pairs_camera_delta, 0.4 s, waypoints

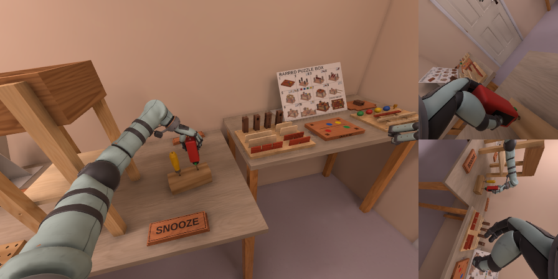R 418 5 330, 45 24 86, -85 -19 49, 42, tips 13 12 104, 18 66 105, 3 66 105. L -71 35 689, 13 83 54, -99 17 -2, 37, tips 13 -15 104, 18 -64 105, 3 -65 105. Base. Head 32 21. Camera 1304, -12 -84 -53

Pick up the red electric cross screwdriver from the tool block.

R: position x=+0 y=+1 z=-1 rotation rx=+0.1 ry=+0.0 rz=+0.0 grip=+1 thumb thumb_x=+0 thumb_y=+1 thumb_z=+0 index index_x=+0 index_y=+0 index_z=+0 middle middle_x=+0 middle_y=+0 middle_z=+0 | L: position x=-6 y=-39 z=-27 rotation rx=+0.1 ry=+0.0 rz=+0.1 grip=-15 thumb thumb_x=+1 thumb_y=-18 thumb_z=-4 index index_x=+0 index_y=+13 index_z=-2 middle middle_x=+0 middle_y=+7 middle_z=-2 | base forward=+0 left=+0 turn_left=+0.0 | head pan=-0.1 tilt=+0.1
